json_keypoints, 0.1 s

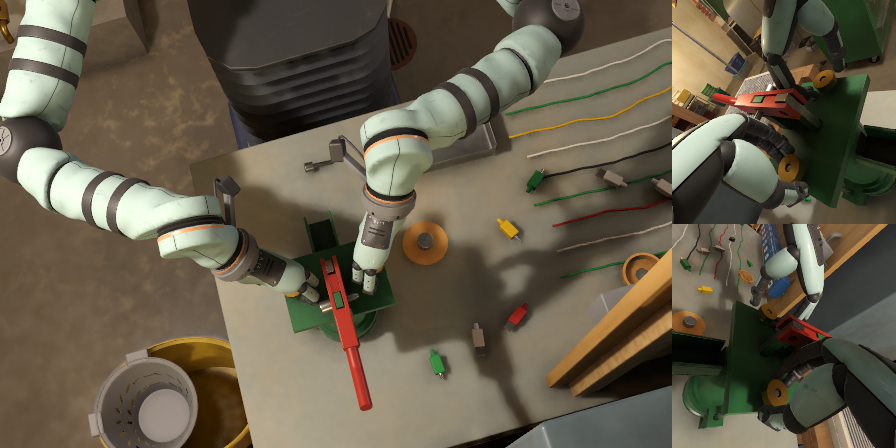R 571 -104 222, 0 -1 -100, 62 79 -1, 31, tips 13 18 104, 20 62 105, 5 62 105. L 570 8 220, 0 1 -100, -86 51 1, 31, tips 12 -18 105, 20 -62 106, 5 -61 105. Base. Camera 879 -22 1303, -33 0 -94, 26 96 -9
{"right": {"points": [571.2, -103.2, 341.6, 555.0, -124.5, 221.8, 586.7, -84.3, 221.3], "thumb": [12.9, 17.9, 104.3], "index": [20.3, 61.5, 105.0], "middle": [5.0, 61.8, 105.1]}, "left": {"points": [570.3, 6.8, 339.9, 547.9, 20.9, 220.2, 591.8, -5.3, 219.8], "thumb": [12.1, -17.9, 104.5], "index": [19.9, -61.8, 105.9], "middle": [4.9, -61.4, 105.1]}, "base": [0.0, 0.0, 0.000]}

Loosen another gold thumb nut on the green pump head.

{"right": {"points": [570.9, -104.3, 340.8, 547.0, -115.0, 220.8, 594.7, -93.1, 220.9], "thumb": [12.9, 16.3, 104.3], "index": [20.3, 62.1, 105.0], "middle": [5.1, 61.7, 105.0]}, "left": {"points": [570.8, 8.1, 339.3, 557.3, 30.2, 219.4, 584.4, -13.7, 219.3], "thumb": [12.1, -17.4, 104.5], "index": [20.0, -61.6, 106.0], "middle": [4.9, -61.9, 105.1]}, "base": [0.2, -0.2, 0.000]}
